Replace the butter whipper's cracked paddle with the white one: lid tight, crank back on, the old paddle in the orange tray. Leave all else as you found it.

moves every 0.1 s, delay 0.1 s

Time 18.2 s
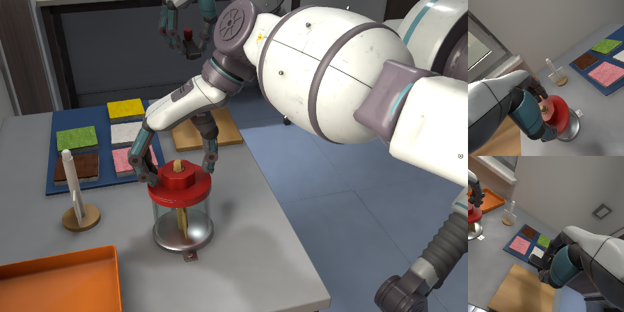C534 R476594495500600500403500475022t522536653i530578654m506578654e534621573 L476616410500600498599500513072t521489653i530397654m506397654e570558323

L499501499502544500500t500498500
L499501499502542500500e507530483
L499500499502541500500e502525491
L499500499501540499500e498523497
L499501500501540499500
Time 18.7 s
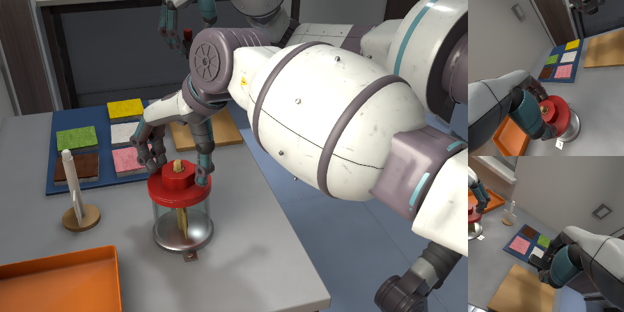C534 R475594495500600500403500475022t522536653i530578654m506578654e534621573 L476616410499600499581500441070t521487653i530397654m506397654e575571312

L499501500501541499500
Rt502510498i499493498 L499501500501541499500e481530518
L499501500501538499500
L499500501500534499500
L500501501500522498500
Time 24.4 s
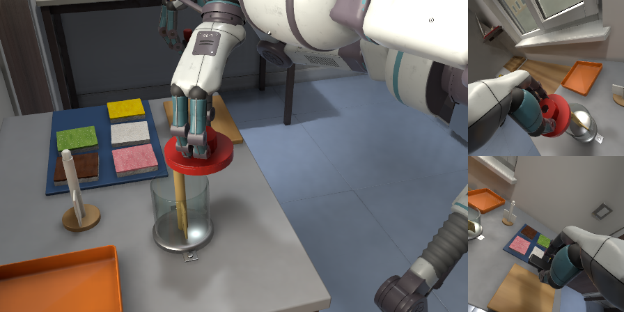C534 R475595495500600500403500475022t521536653i529578654m506578654e534621573 L488597402500600499527501596043t523475653i530409655m505413654e568537341

L541503476501518499500e536501451
L537506478500518499500e534504456
L529516483500518499500e528511462
L521524488500518499500e522516467
L512535493500518499500e513523473
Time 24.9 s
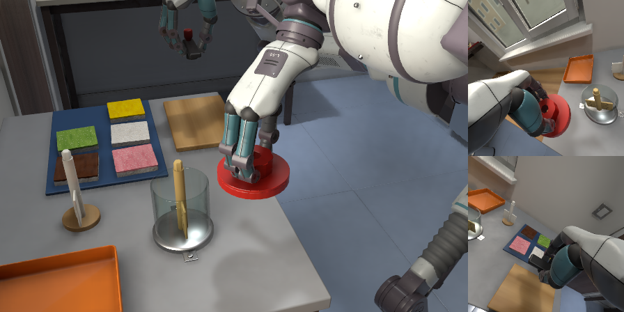C534 R475594495500600500403500475022t521536653i529578654m506578654e534621573 L507599391499600499557501582043t522475653i530410655m505413654e586538317

L505542497501519499500e508527477
L501547499501519500500e505530480
L500549499500518500500e504532481
L499549500500519500500e504533482
L499549500501519500500e506534482
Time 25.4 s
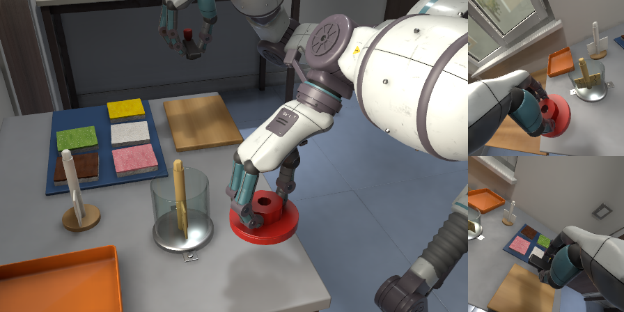C534 R475594495500600500403500475022t521536653i529578654m506578654e534621574 L511621389500600499581500559043t522475653i530410655m505413654e590551305

L499543500501516501500e506529485
L500537500501513501500e505526488
L500525500e503518492
L500517500501503500500e501511496
L500508500
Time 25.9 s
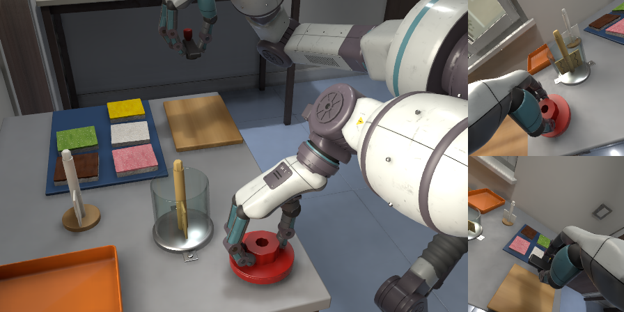C534 R475594495500600500403500475022t521536653i529578654m506578654e534621573 L511642389500600500593500537043t522475653i530410655m505413654e592566299

Rt501510498i501493498
L500501500
Lt501474494
Lt501477495i499517496m501506499
Lt500490499i500507499m500502500
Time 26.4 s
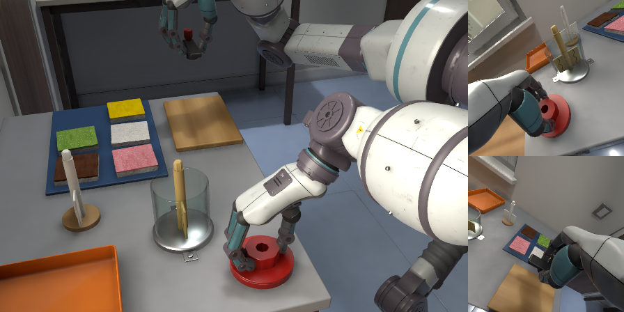C534 R475594495500600500403500475022t522536653i530577654m506578654e534621573 L511643389500600500593500537045t522476653i530409655m505413654e592566299

L500500500t501500500i500499500m500499500
Lt500501500
L500499500i500499500
Lt500500499m500499500
L500498500t500502500i500498500m500498500
L500494500t500505500i500494500m500492500
L500488500t500509500i500490500m500489500
L500477500m501490500
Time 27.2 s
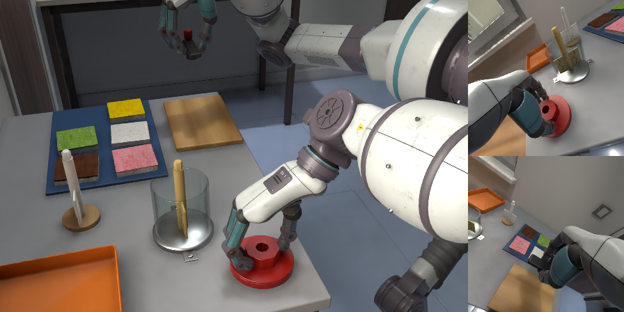C534 R475594495500600500403500475022t522536653i530577654m506578654e534621573 L511641389500600500593500537055t522481653i530404655m505406654e592565299

L500465500499501500500t499504500i500496500e507478501
L500454500e510472501
L500448500500502500500e512471502
L499447501500503500500e511474503
L496447502500503500500e509473505
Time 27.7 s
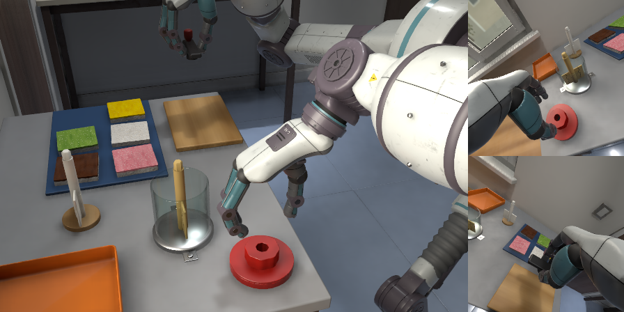C534 R475594495500600500403500475022t522536653i530577654m506578654e534621573 L510621389500600500594500534068t521486653i530398655m506399654e596555299

L488456507500503499500
Rt502511497i499494498 L479466513
L468481520500502500500
L459493524500502500500e469498526
L454501527500502500500e464501531
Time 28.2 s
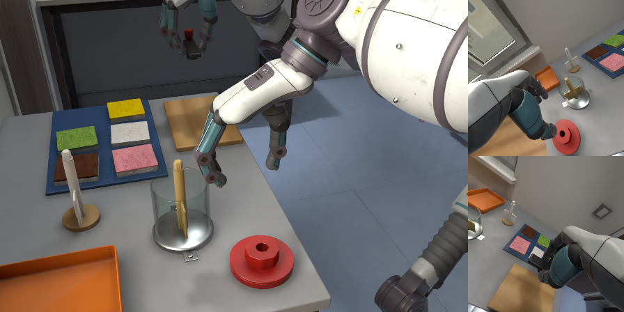C534 R476594495500600500403500475022t523536653i530578654m506578654e534621573 L501603395500600500595500530068t521486653i530398655m506399654e593546305

L453503528500502501500e465502532
L457504527500502501500e468504531
L461505524500502501500e472506528
L470504517e479505522
L480502511
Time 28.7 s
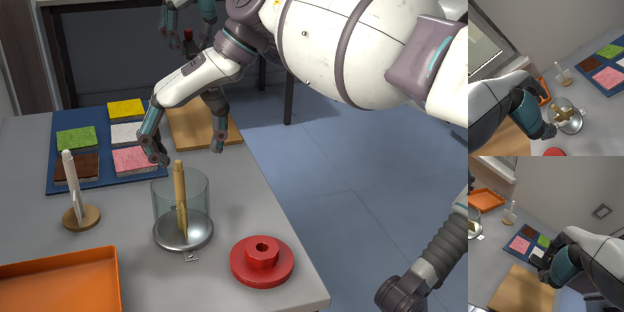C534 R475594495500600500403500475022t523536653i530578654m506578654e534621574 L478605409501600500596499527068t521486653i530398655m506399654e574547324

L491501505
hold
hold
L500500499
hold
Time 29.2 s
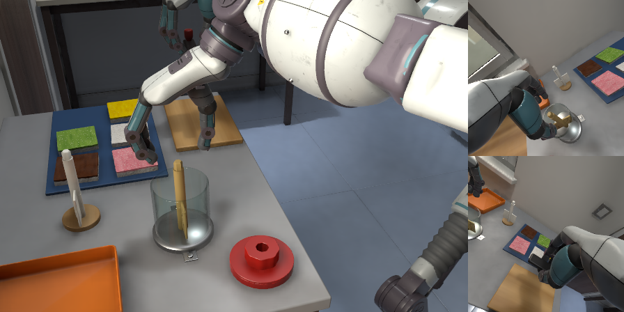C534 R475594495500600500403500475022t523536653i530578654m506578654e534621573 L475605410500600500596500527068t521486653i530398655m506399654e572548325

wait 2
Rt500510498 L500505499t500495500i500503500m500503500
L500511499t500492500i500506500m500506500
L499516498t500489500i500509500m500509500
L499517498t500489500i500510500m500510500
L500517498t500490500i500511500m500511500
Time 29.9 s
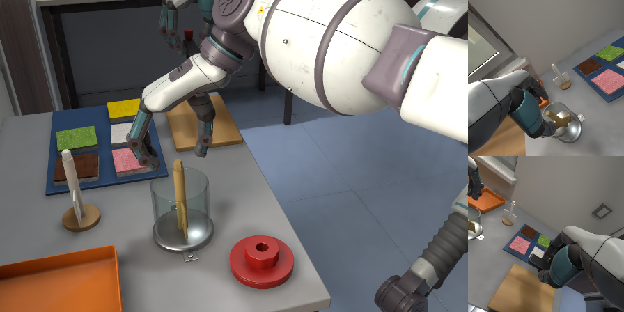C534 R475594495500600500403500475022t522536653i530578654m506578654e534621573 L475608410500600500596500527055t521479653i530403655m506404654e572550325

L500517499t501500500i500502500m500501500e499506498
L500517500t501492498i500507498m500503499e499506498
L500516500t500501500i500503500m500502500e499506498
L500514500t499498500i500504500m500504500e499508497
L500511500t499501501i500499501m500500501e498505500
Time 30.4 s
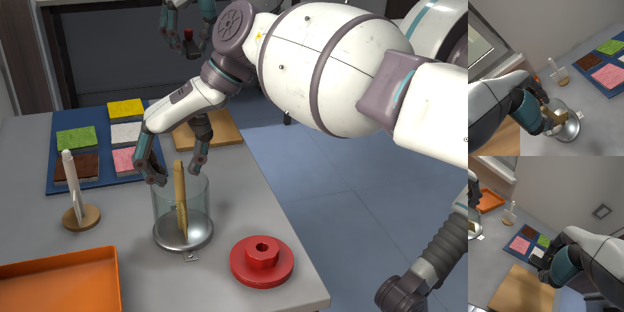C534 R475594495500600500403500475022t522536653i530578654m506578654e534621573 L475617409500600500596500527035t522469652i530415654m506413654e571554324

L500507500t501488498i500506498m500503499
Lt500500501i500501500m500501500
Lt500499500i500501500
Lt499504501i500497501
Lt500499500i500500501m500501500
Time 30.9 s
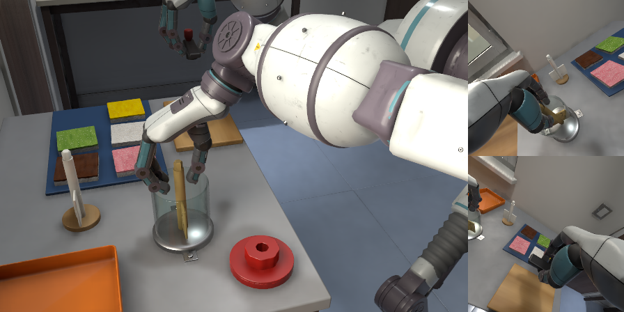C534 R475594495500600500403500475022t522536653i530578654m506578654e534621574 L475620409500600500596500527030t522467653i530417654m506415654e571555323

Lt500496500i500504500m500504500
Lt500495500m500504500
Lt500496500i500506500m500504500
Lt500496500i500504500m500504500
Lt500497500i500505500m500504500
Lt500496500i500505500m500504500
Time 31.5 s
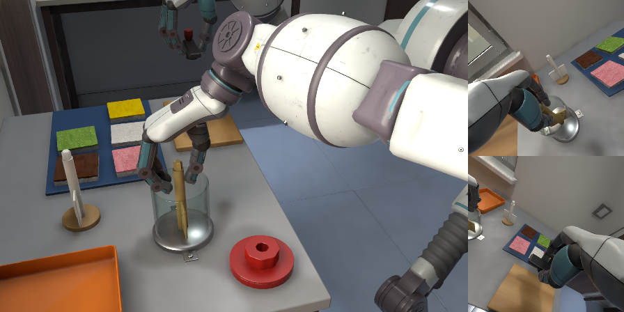C534 R475594495500600500403500475022t522536653i530578654m506578654e534621574 L475620409500600500596500527019t522461653i530423655m506421654e571555323

Lt500496500i500505500m500505500
Lt500496500i500505500m500504500
Lt500501500i500501500m500505500
Li500500499m500505500
Lm500505500
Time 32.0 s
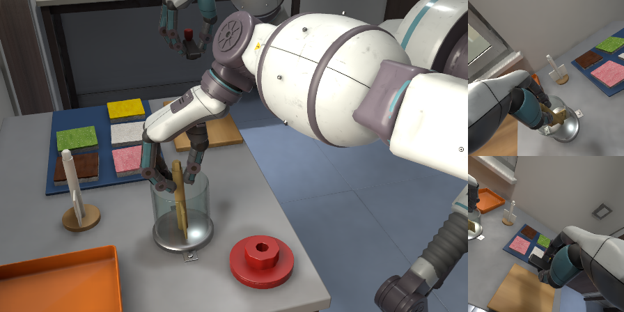C534 R475594495500600500403500475022t522536653i530578654m506578654e534621574 L475620409500600500596500527012t522460654i530427655m506427654e571555323

Lm500505500
Lm500505500
Lt500495499i500501500m500500499
Lt500491498i500503499m500500499
L500499500t500493498
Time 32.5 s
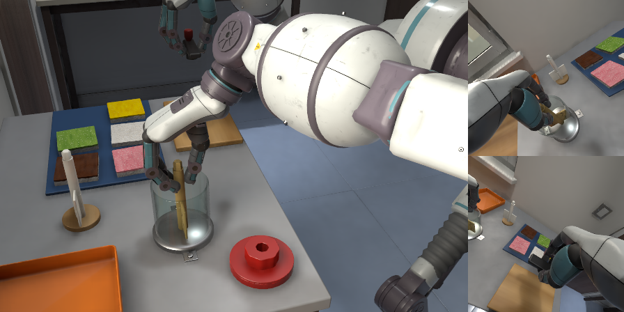C534 R475594495500600500403500475022t522536653i530578654m506578654e534621574 L475620409500600500596500527011t522461653i530427654m506433655e571555323

L500494500i499504499m500502499
L500487500t501494499
L500477500i499505499
L501470500t501493499m500503499e505485502
L501463500t501492498i500506498e506481503
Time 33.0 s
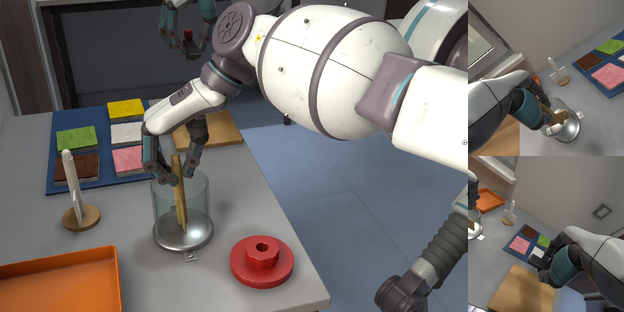C534 R475594495500600500403500475022t522536653i530578654m506578654e534621573 L475615409500600500596500527009t522459653i530427654m506432654e571554324

L501459500e506480504
L499454500e507478505
L498454498e507478506
L492462493
L483474485500498500500
